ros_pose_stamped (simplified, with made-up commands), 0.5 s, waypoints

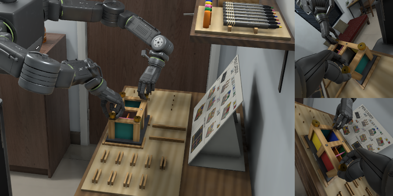R 439 -88 118, -3 -1 -100, 92 39 -3, 18, tips 13 25 104, 21 55 105, 5 57 106, -8 33 49, -18 34 44. L 534 92 121, 0 0 -100, 38 93 0, 20, tips 14 -23 104, 21 -56 105, 5 -56 105, -8 -35 48, -18 -34 43. Base. Camera 725 -1442 868, -11 89 -44, 99 14 4
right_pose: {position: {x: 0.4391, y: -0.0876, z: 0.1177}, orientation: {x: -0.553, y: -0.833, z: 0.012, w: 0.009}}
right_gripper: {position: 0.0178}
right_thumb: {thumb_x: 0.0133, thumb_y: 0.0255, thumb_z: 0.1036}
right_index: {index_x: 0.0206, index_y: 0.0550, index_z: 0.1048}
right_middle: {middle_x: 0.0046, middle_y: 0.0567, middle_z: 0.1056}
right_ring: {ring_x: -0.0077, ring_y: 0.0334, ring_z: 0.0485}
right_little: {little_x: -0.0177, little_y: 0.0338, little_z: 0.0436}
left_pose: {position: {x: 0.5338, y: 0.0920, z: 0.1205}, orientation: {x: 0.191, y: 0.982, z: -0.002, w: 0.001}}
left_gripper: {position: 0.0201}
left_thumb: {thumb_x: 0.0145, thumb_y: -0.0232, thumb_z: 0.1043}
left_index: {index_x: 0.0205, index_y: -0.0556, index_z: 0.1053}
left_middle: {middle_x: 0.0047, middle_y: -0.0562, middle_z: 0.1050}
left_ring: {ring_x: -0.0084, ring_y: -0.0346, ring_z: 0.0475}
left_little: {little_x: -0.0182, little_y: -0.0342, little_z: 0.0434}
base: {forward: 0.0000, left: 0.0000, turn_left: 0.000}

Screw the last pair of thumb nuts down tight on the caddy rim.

right_pose: {position: {x: 0.4419, y: -0.0878, z: 0.1211}, orientation: {x: -0.593, y: -0.805, z: 0.001, w: 0.001}}
right_gripper: {position: 0.0241}
right_thumb: {thumb_x: 0.0106, thumb_y: 0.0217, thumb_z: 0.1030}
right_index: {index_x: 0.0198, index_y: 0.0577, index_z: 0.1040}
right_middle: {middle_x: 0.0046, middle_y: 0.0616, middle_z: 0.1056}
right_ring: {ring_x: -0.0077, ring_y: 0.0334, ring_z: 0.0495}
right_little: {little_x: -0.0174, little_y: 0.0338, little_z: 0.0435}
left_pose: {position: {x: 0.5341, y: 0.0922, z: 0.1232}, orientation: {x: -0.120, y: 0.993, z: 0.000, w: -0.001}}
left_gripper: {position: 0.0313}
left_thumb: {thumb_x: 0.0133, thumb_y: -0.0169, thumb_z: 0.1045}
left_index: {index_x: 0.0205, index_y: -0.0616, index_z: 0.1055}
left_middle: {middle_x: 0.0047, middle_y: -0.0609, middle_z: 0.1051}
left_ring: {ring_x: -0.0083, ring_y: -0.0338, ring_z: 0.0513}
left_little: {little_x: -0.0184, little_y: -0.0334, little_z: 0.0465}
base: {forward: 0.0001, left: -0.0002, turn_left: -0.001}
